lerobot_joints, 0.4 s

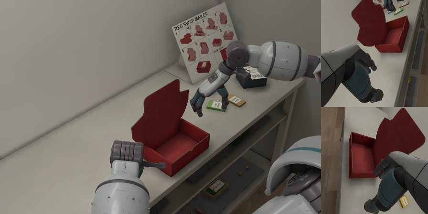R joints 76 56 -51 105 78 -69 -20, 698 -260 142, -3 -12 -99, 53 84 -12, 82, tips 21 7 153, 30 109 155, 6 109 155. L joints 60 60 -40 122 61 -63 4, 637 221 147, 6 3 -100, -72 69 -3, 60, tips 21 -18 153, 30 -98 155, 6 -99 154. Torso joints 444. Base. Camera -90 835 1154, 56 -57 -60, -71 -70 0
{"right_j1.pos": 75.9, "right_j2.pos": 56.4, "right_j3.pos": -50.9, "right_j4.pos": 105.2, "right_j5.pos": 77.9, "right_j6.pos": -69.4, "right_j7.pos": -19.7, "right_grip.pos": 69, "right_thumb_x.pos": 20.9, "right_thumb_y.pos": 6.6, "right_thumb_z.pos": 153.2, "right_index_x.pos": 29.6, "right_index_y.pos": 109.0, "right_index_z.pos": 154.6, "right_middle_x.pos": 5.9, "right_middle_y.pos": 109.1, "right_middle_z.pos": 154.8, "left_j1.pos": 60.5, "left_j2.pos": 59.8, "left_j3.pos": -39.8, "left_j4.pos": 122.0, "left_j5.pos": 61.4, "left_j6.pos": -62.8, "left_j7.pos": 4.2, "left_grip.pos": 51, "left_thumb_x.pos": 21.1, "left_thumb_y.pos": -17.6, "left_thumb_z.pos": 153.2, "left_index_x.pos": 30.1, "left_index_y.pos": -98.2, "left_index_z.pos": 154.7, "left_middle_x.pos": 6.2, "left_middle_y.pos": -98.8, "left_middle_z.pos": 154.2, "t1.pos": 443.6, "forward.pos": 0.0, "left.pos": 0.0, "turn_left.pos": 0.0}

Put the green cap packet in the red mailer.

{"right_j1.pos": 72.5, "right_j2.pos": 64.2, "right_j3.pos": -48.5, "right_j4.pos": 112.1, "right_j5.pos": 61.0, "right_j6.pos": -66.6, "right_j7.pos": 17.5, "right_grip.pos": 69, "right_thumb_x.pos": 20.9, "right_thumb_y.pos": 6.5, "right_thumb_z.pos": 153.1, "right_index_x.pos": 29.6, "right_index_y.pos": 108.3, "right_index_z.pos": 154.9, "right_middle_x.pos": 5.8, "right_middle_y.pos": 109.0, "right_middle_z.pos": 155.4, "left_j1.pos": 60.5, "left_j2.pos": 59.8, "left_j3.pos": -39.8, "left_j4.pos": 122.0, "left_j5.pos": 61.2, "left_j6.pos": -62.9, "left_j7.pos": 4.3, "left_grip.pos": 51, "left_thumb_x.pos": 21.2, "left_thumb_y.pos": -18.1, "left_thumb_z.pos": 153.1, "left_index_x.pos": 30.1, "left_index_y.pos": -98.4, "left_index_z.pos": 154.7, "left_middle_x.pos": 6.2, "left_middle_y.pos": -98.6, "left_middle_z.pos": 154.2, "t1.pos": 443.9, "forward.pos": -0.1, "left.pos": 0.2, "turn_left.pos": 0.0}
